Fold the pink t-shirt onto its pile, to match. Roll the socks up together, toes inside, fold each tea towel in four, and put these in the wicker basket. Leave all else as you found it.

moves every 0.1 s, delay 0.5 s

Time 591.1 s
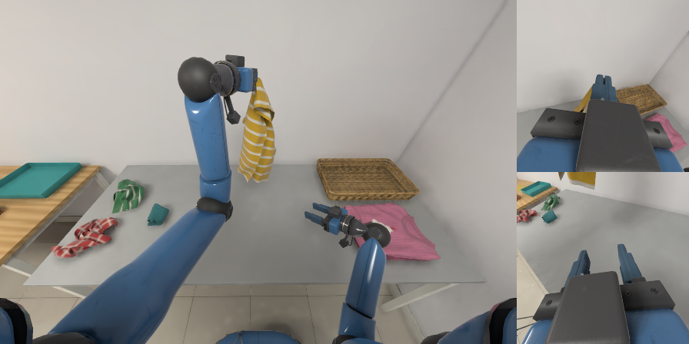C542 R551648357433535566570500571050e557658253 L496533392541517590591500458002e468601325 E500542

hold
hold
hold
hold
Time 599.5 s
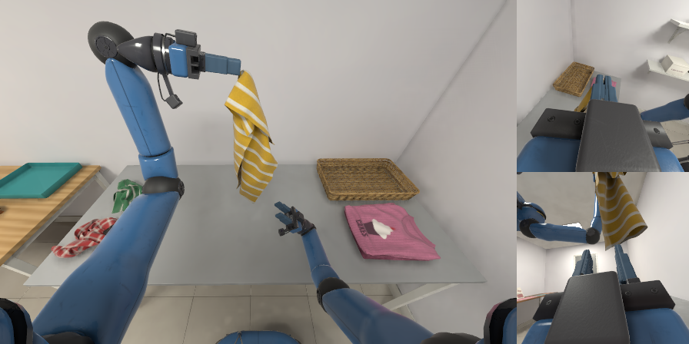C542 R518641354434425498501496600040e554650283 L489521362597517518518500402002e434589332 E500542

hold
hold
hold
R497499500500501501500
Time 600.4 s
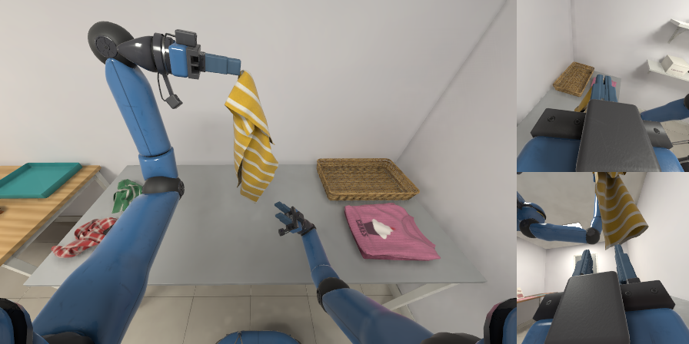C542 R517641354435424498502496600040e553650283 L489522362597517518518500402002e434589332 E500542

R480490501500504503500
R481489501500504503500
R481489501500503502500
R482488501
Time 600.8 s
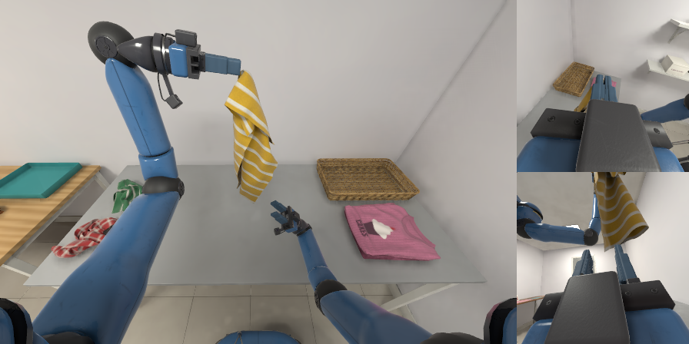C542 R511638354436423501506496600040e551650281 L489522362597517518518500402002e434589332 E500542

R482487501500501501500
R484487500
R486487500500500500500
R488489500
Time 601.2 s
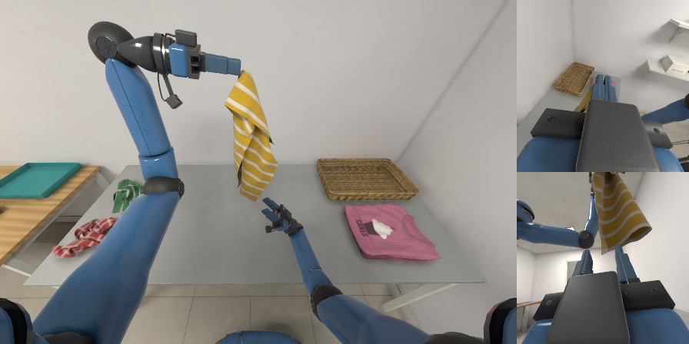C542 R502634355439420504511496599040e548651279 L489521362597517518518500402002e434589332 E500542

R492492500
R495495500
R497497500
hold
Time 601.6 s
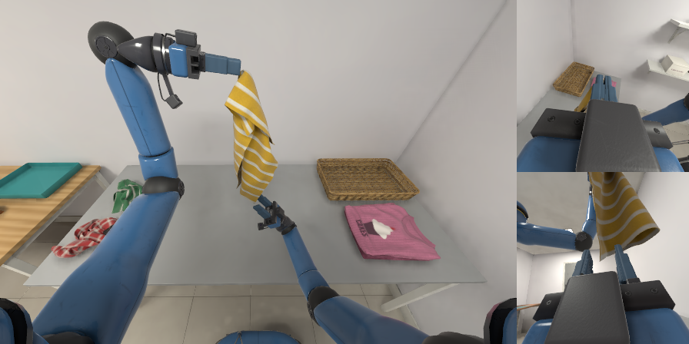C542 R496629355440420504511496599040e546652278 L489522362597517518518500402002e434589332 E500542

hold
hold
R500500500500500500460
hold
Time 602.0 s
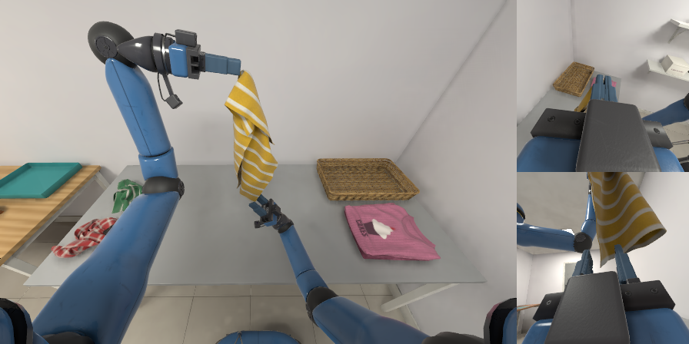C542 R493626355440420504511496599040e545652278 L489521362597517518518500402002e434589332 E500542

hold
hold
hold
hold
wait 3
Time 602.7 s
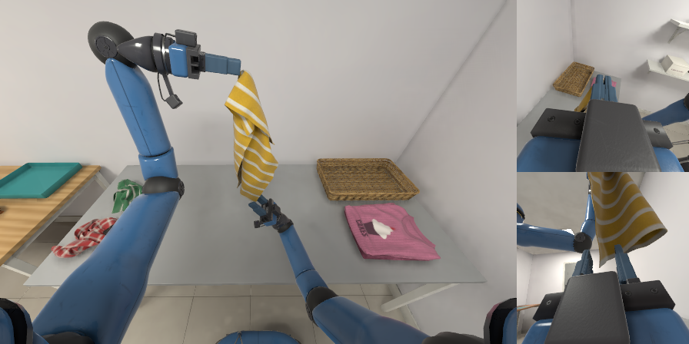C542 R493626355440420504511496599028e545652278 L489521362597517518518500402002e434589332 E500542

hold
R502499500498499499500 L498500500499499500500
R503498500496497498500 L496501501497499499500
R505497500493496498500 L493503501494499499500
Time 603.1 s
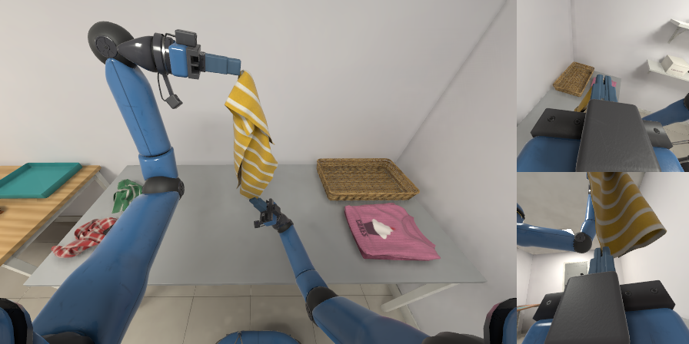C542 R493626355440420504511496599002e545652278 L489521362597517518518500402002e434589332 E500542

R506496501489494497500 L490504502493498498500
R507495501487493496500 L487505503491497498500
R509494502485492495500 L486505504490497498500
R509493502484491495500 L485506504489497497500
R509492502484490495500 L486507504488497497500
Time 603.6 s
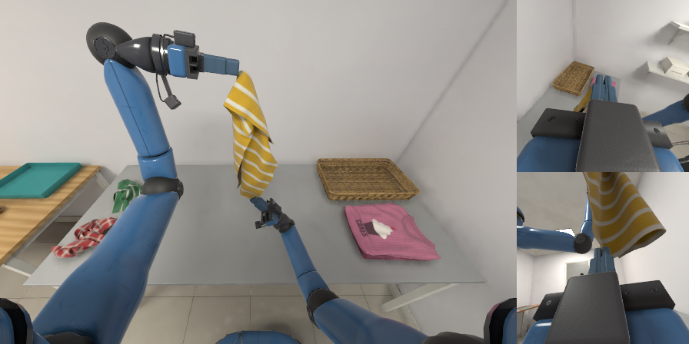C542 R494625355438422506507502600002e546653275 L487522362597517518519495402002e433589331 E500542

R509492502484491495500 L486508504489497497500
R508492502485491494500 L487509504489497497500
R508491502485491495500 L487509504489497498500
R508490502484491495500 L487509504489497498500
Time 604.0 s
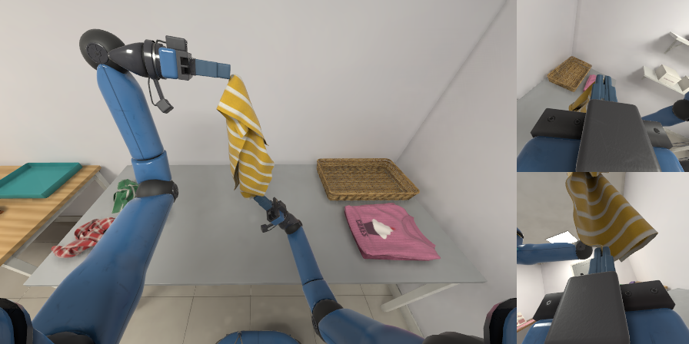C542 R498623356430430516495527596002e549655269 L480525365596517520524477406002e428592330 E500542

R508490501484490495500 L488509504489497497500
R508490502484491495500 L488510504489497497500
R507489502484491495500 L489510504489497498500
R507489502484490494500 L490511504489497498500
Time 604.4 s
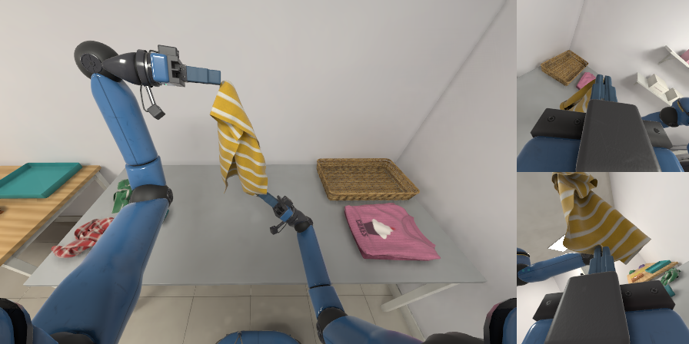C542 R501619357423439521486547587002e551656265 L475529366596517522527463411002e424595328 E500542

R507488502484490494500 L491511504489497497500
R507488501484491495500 L492511504489497497500
R507488501484491495500 L492512504489497498500
R507488501484491495500 L493513504488497498500
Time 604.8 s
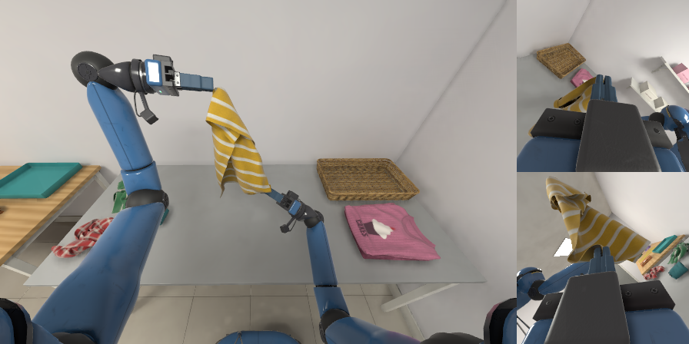C542 R505615358416451523480568571002e553656266 L470533368596517523529448420002e421598327 E500542

R507487501484491495500 L494512504489497497500
R506487501484491495500 L495512504489497497500
R506485502483495497500 L496513504489497497500
R507484504482500499500 L497513504489498497500
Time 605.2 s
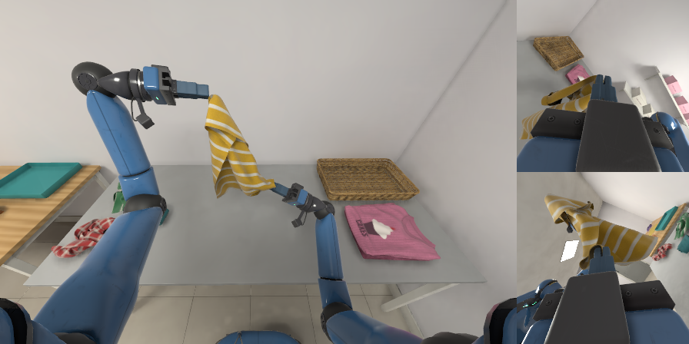C542 R508609359408465520478586546002e555655271 L466539370595517525530432433002e419601325 E500542

R507484504481502500500 L497513503489498497500
R506483504481502501500 L497514503489498497500
R506482504481502501500 L497515503489498497500
R507482504481502500500 L497516504489498497500
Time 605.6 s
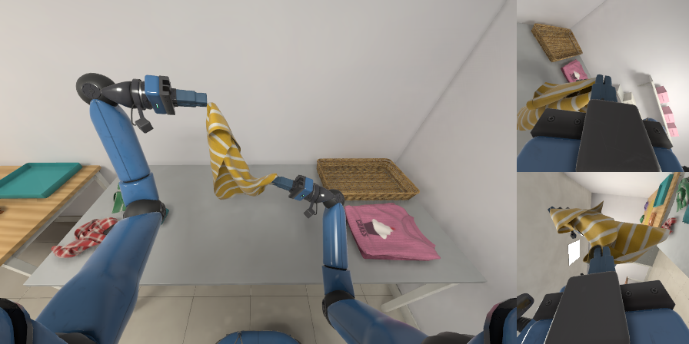C542 R511604360405475518479595524002e557652277 L464544372595517526530422445002e419605322 E500542

R507482505481502500500 L497516504489498497500
R506481505481502500500 L497517504489498497500
R506480505481502500500 L497518504489498497500
R506479505481502500500 L497518503489498497500
